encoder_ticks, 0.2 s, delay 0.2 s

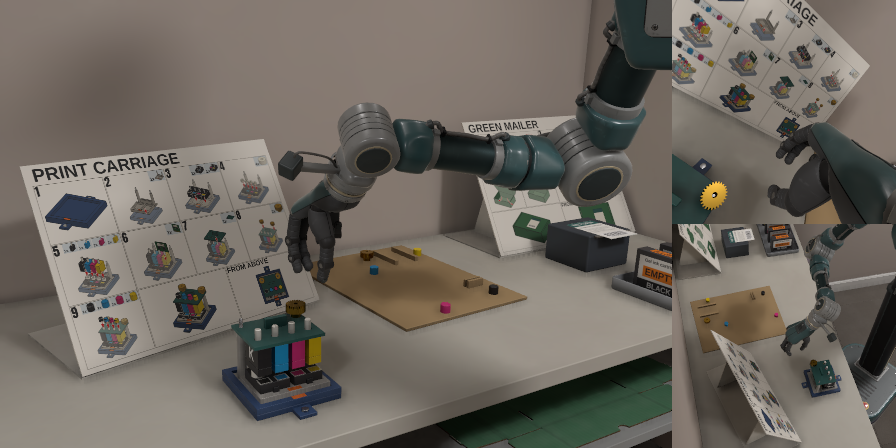R joints 16 28 -40 108 -4 -89 72, 493 -142 125, 1 0 -100, 86 -51 0, 36, tips 15 22 124, 24 72 126, 7 72 125, -10 40 66, -21 39 59. Torso joints 911. Base. Camera 53 692 445, 42 -87 -26, -90 -44 1
2226,2369,1589,3274,2003,1036,2869,36,15,22,124,24,72,126,7,72,125,-10,40,66,-21,39,59,911,0,0,2048

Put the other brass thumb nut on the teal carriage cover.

2210,2463,1668,3211,2079,1139,2856,35,14,21,124,24,73,126,7,72,125,-9,40,65,-21,39,59,911,0,0,2048
